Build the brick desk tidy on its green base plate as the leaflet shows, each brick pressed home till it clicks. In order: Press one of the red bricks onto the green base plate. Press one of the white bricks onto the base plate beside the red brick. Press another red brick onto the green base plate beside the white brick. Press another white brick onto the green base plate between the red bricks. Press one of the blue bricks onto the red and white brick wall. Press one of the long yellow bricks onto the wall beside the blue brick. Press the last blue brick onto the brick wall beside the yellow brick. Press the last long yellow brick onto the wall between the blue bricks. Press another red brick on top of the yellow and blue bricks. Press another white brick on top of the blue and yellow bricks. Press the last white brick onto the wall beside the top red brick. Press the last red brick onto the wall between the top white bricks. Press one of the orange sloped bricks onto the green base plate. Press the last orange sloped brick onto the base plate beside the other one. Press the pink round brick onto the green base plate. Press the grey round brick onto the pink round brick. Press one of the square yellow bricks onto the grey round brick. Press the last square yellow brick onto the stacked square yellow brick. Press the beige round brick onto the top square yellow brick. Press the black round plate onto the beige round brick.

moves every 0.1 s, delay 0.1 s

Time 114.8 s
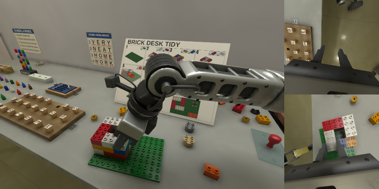C530 R479569307456589510522500597030e575531299 L400555300500600500451500413044e367526241 E500530

R501510499499500497500
R502504499500500499500e502496499
R502502499500500500500e501497499
R501500500
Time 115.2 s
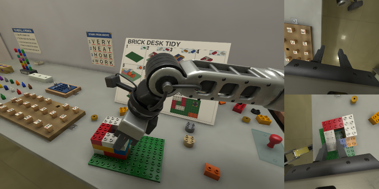C530 R480568306456589510522500597030e575530299 L400555300500600500451500413044e367526241 E500530

hold
hold
R500500500500500500520
hold
hold
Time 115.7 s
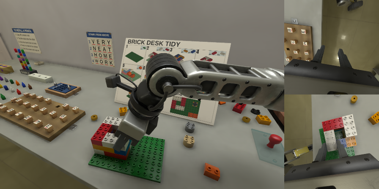C530 R480569306456589510522500597047e575530299 L400555300500600500451500413044e367526241 E500530

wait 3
R501497500
R502492499500501500500
R513485497497505500500
R530479494493512499500
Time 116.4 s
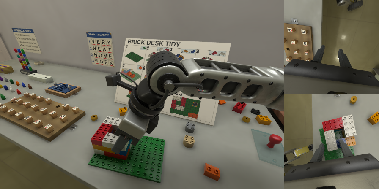C530 R480567306456589510523500597050e576529298 L400555300500600500451500413044e367526241 E500530

R550480492490520497500
R564489492488526496500
R571497495486529496500
R574501499486530496500
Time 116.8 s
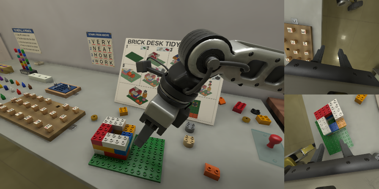C530 R499560303461592509548511587050e590526291 L400555300500600500451500413044e367526241 E500530

R574501504487531495500e545500456
R574501508488531495500
R572501515489531495500
R571502522489532494500
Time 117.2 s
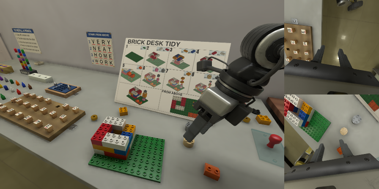C530 R530560305470595507581521554050e610527273 L400555300500600500451500413044e367526241 E500530

R568502529490532494500
R566501534491532494500
R562501540492532494500
R559502546493533493500
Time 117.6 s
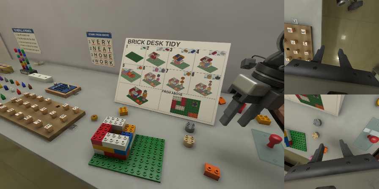C530 R559560316480598504598520509050e616528264 L400555300500600500451500413044e367526241 E500530

R554505551494533493500e487494521
R550509555495533493500e481492528
R544514554496531493500
R537519550497527493500
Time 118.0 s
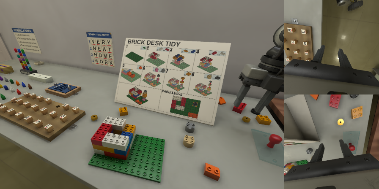C530 R584562340491600501589509456050e608526275 L400555300500600500451500413044e367526241 E500530

R531522546498524494500
R523522538499520495500
R516522528500514496500
R509516516501508497500
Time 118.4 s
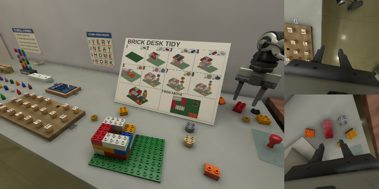C530 R595570356497600499573501431050e598527285 L400555300500600500451500413044e367526241 E500530

R504509506
R501504502
hold
hold
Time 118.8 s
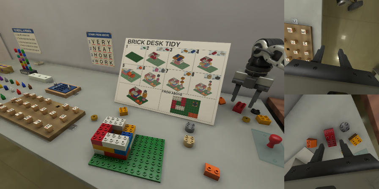C530 R597574360500600500568500426050e594528289 L400555300500600500451500413044e367526241 E500530

hold
R499508499
R499516499
R500517500
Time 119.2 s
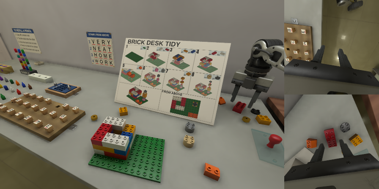C530 R597575360500600500568500427050e595529288 L400555300500600500451500413044e367526241 E500530

R500512500
R499506500
hold
hold
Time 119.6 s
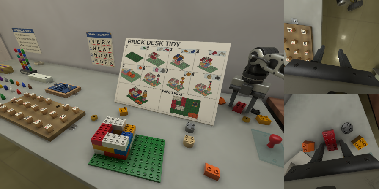C530 R597581360500600500568500427050e596531288 L400555300500600500451500413044e367526241 E500530

hold
R500500500500500500460
R500500500500500500460
R500500500500500500465
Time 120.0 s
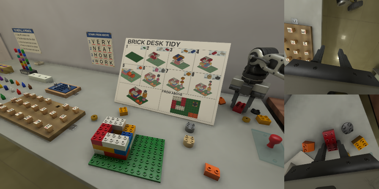C530 R596581360500600500568500427030e595531288 L400555300500600500451500413044e367526241 E500530

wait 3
R500496500
R500491499
R495478491500499500500
R488463479500497500500
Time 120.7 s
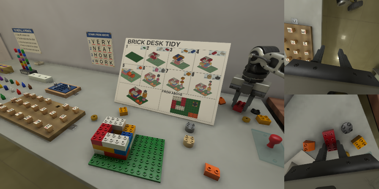C530 R596579360500600500568500427030e595531288 L400555300500600500451500413044e367526241 E500530

R479452467500495500500
R472450458499494500500
R467460454499493500500
R464476454499493500500
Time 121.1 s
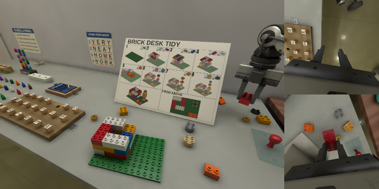C530 R588561347500600501572500431030e604524279 L400555300500600500451500413044e367526241 E500530

R461490457499493501500
R459496459499493501500e508498489
R456499462499492501500e503497495
R453501465499492501500e498495501
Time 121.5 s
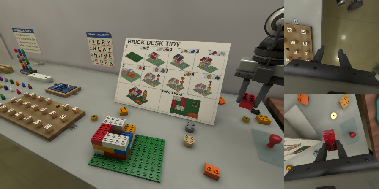C530 R572555329501600501579500439030e610523272 L400555300500600500451500413044e367526241 E500530

R450501470499493501500e492495509
R448500473499493500500
R446500477499492500500
R445500482499492501500
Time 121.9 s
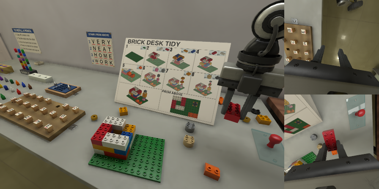C530 R552554316501600501585500448030e607521275 L400555300500600500451500413044e367526241 E500530

R444500486499493501500
R442501490500493501500
R442501495500492501500
R442500499500492501500
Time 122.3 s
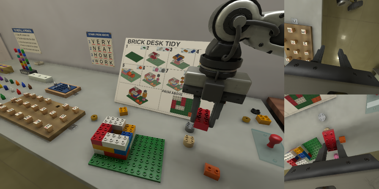C530 R528554309501600500591499458030e594517286 L400555300500600500451500413044e367526241 E500530

R443501503500493500500
R443502506500493500500
R444505509500493501500
R445510511500493501500
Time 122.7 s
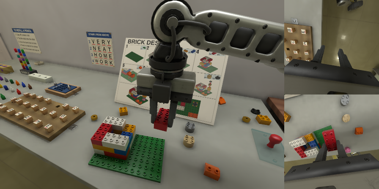C530 R504555310501600500595499468030e573514297 L400555300500600500451500413044e367526241 E500530

R454514511501494501500
R468516509501496501500
R484514506501498501500
R494509503500499500500
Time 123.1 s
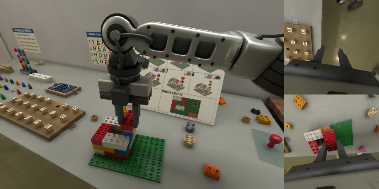C530 R484560313500600500597500476030e554516300 L400555300500600500451500413044e367526241 E500530

R499504502
R501501501500500500500
hold
hold
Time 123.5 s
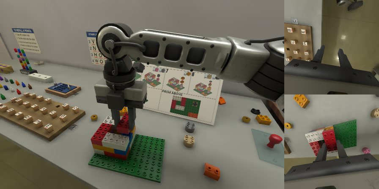C530 R483563314500600500597500477030e553517301 L400555300500600500451500413044e367526241 E500530

R500500500
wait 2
R501504501500499500500
R502508501
R501510501
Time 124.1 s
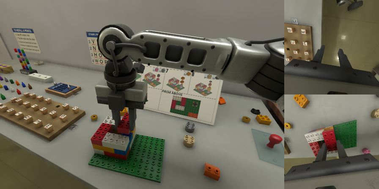C530 R483564314500600500598500478030e553518301 L400555300500600500451500413044e367526241 E500530

R499510500
R498508499
R499506499
R500505500
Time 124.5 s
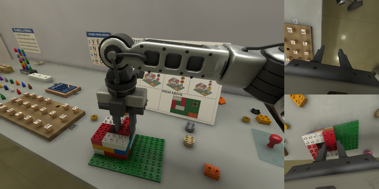C530 R483567314500600500598500478030e553520301 L400555300500600500451500413044e367526241 E500530

R500505500
R500507500
R500510499499500500500
R500514499498500500500
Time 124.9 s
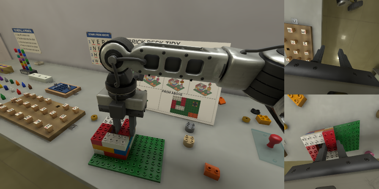C530 R483569314500600501598500478030e553521302 L400555300500600500451500413044e367526241 E500530

R500517499497500500500
R500516499
R500515499497500501500
R500510499498500500500
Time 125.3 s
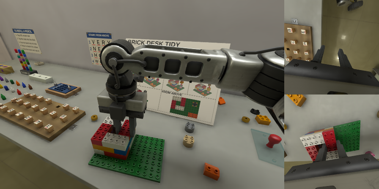C530 R483570315500600500598500478030e553521302 L400555300500600500451500413044e367526241 E500530

R500504499499500500500
R500502500500500500500
R500500500
hold
hold
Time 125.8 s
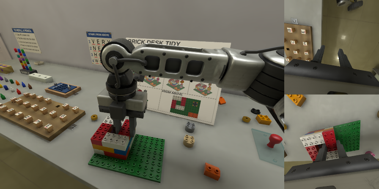C530 R483570314500600500598500478030e554521302 L400555300500600500451500413044e367526241 E500530

R500500500500500499520
hold
hold
hold
hold
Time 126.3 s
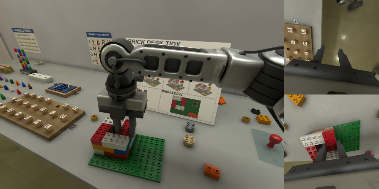C530 R483570314500600500598500478033e553521302 L400555300500600500451500413044e367526241 E500530

hold
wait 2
R500499500
R501494499
R505489498
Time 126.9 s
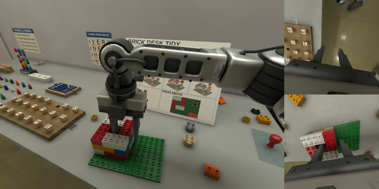C530 R483569314501600500598499478050e553521302 L400555300500600500451500413044e367526241 E500530

R519482493500502500500
R535477487500505500500e537485492
R551483480500507501500
R560493476500508500500
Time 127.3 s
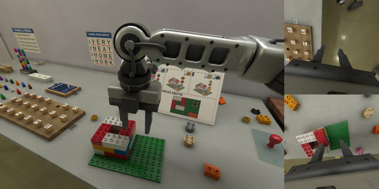C530 R493561310500600500596500473050e561517300 L400555300500600500451500413044e367526241 E500530

R565499475500508499500
R565501475499509499500
R564509475499509500500
R560518476499508500500
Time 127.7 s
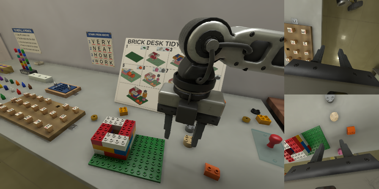C530 R521561300500600500592501461050e588517291 L400555300500600500451500413044e367526241 E500530

R546526482499506499500
R529530489499504499500
R514524495
R505514498
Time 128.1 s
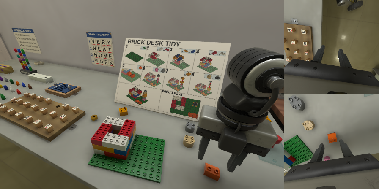C530 R538572293500600500589500454050e606525277 L400555300500600500451500413044e367526241 E500530

R500506500
hold
hold
hold
R500509500
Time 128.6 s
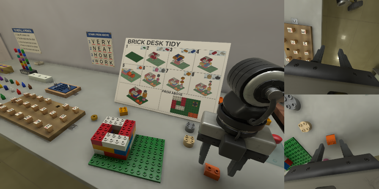C530 R538574293500600500589500454050e608527276 L400555300500600500451500413044e367526241 E500530

R499516501500501500500
R499516501
R499512500
hold
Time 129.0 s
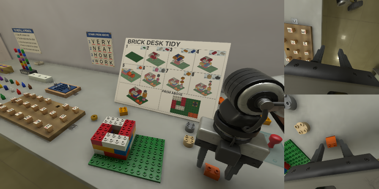C530 R538579294500600500589500453050e607529277 L400555300500600500451500413044e367526241 E500530

R501502500
hold
R500500500
R500500500500500500460
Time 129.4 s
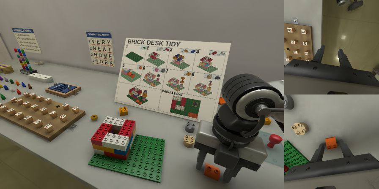C530 R538581294500600500589500454050e608530276 L400555300500600500451500413044e367526241 E500530

R500500500500500500460
R500500500500500500468
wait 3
R500499500
R499494500500499500500
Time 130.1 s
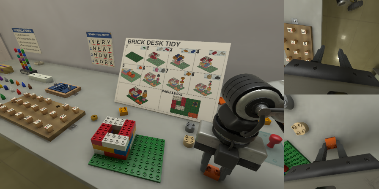C530 R538581294500600500589500454030e608530276 L400555300500600500451500413044e367526241 E500530

R498487500500497500500
R492475500500488500500e493485506
R485466500500478500500
R479471500500468500500
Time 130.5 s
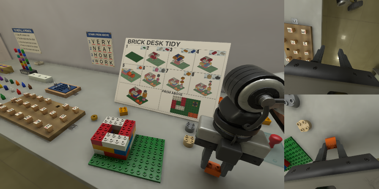C530 R536575293500600500592500461030e606527278 L400555300500600500451500413044e367526241 E500530

R476484499500462500500
R474493499500459500500
R473498500500459500500
R473500500500459500500
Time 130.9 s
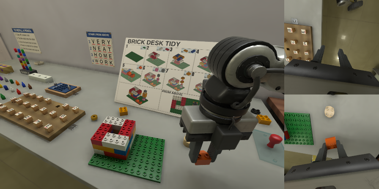C530 R526566293500600500599500512030e597523286 L400555300500600500451500413044e367526241 E500530

R474501499500459500500
R474502499500459500500e477500515
R474504499500459501500
R474509499500460501500
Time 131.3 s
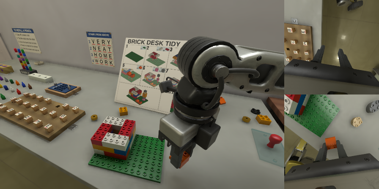C530 R515567293501600500574500567030e586523293 L400555300500600500451500413044e367526241 E500530

R475515499500462500500
R481518500500471500500
R488518500500482500500
R495513500500491501500
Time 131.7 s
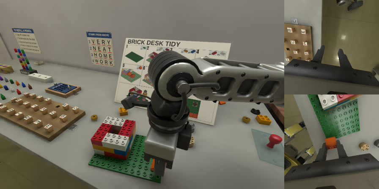C530 R505572292501600500530500595030e576527298 L400555300500600500451500413044e367526241 E500530

R499508500
hold
hold
hold
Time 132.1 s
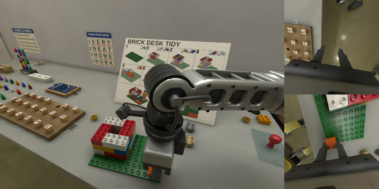C530 R504576292500600500522500598030e575530299 L400555300500600500451500413044e367526241 E500530

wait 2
R500502500
R500504499
R500506499
R500506500
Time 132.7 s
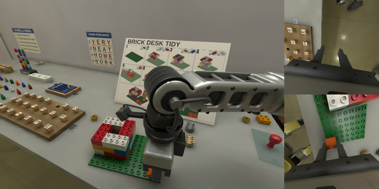C530 R504577292500600500522500597030e575530299 L400555300500600500451500413044e367526241 E500530

R500507500
R500509500
R500513500
R500513500499500499500
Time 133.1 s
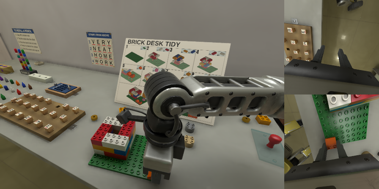C530 R504580292500600500522500597030e575532299 L400555300500600500451500413044e367526241 E500530

R501514500
hold
R501509500
R501504500
R501502500500500500500
